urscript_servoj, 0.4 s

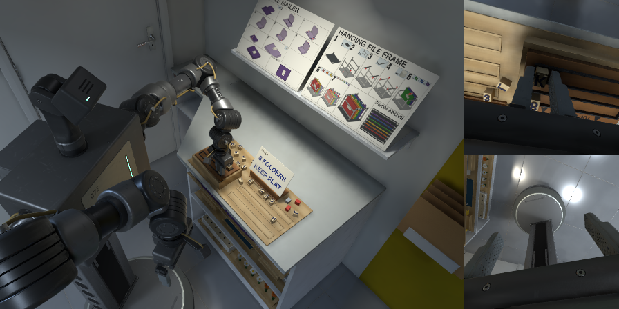R joints 143 16 -115 129 -50 35 -156, 371 -110 434, 0 0 -100, 0 -100 0, 110. L joints 32 82 -62 128 -69 -23 7, 270 467 94, 0 0 -100, -85 53 0, 21. Torso joints 815. Camera 598 -426 1223, -20 65 -73, 94 33 3
servoj([2.5036, 0.2743, -2.0108, 2.2470, -0.8737, 0.6042, -2.7240]) # right
rq_move(0) # right
servoj([0.5572, 1.4361, -1.0892, 2.2282, -1.2035, -0.4067, 0.1194]) # left
rq_move(206) # left
set_torso([0.815])

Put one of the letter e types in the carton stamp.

servoj([2.5024, 0.2721, -2.0116, 2.2431, -0.8742, 0.6053, -2.7260]) # right
servoj([0.6593, 1.4393, -1.0111, 2.2819, -1.3666, -0.3015, -0.2094]) # left
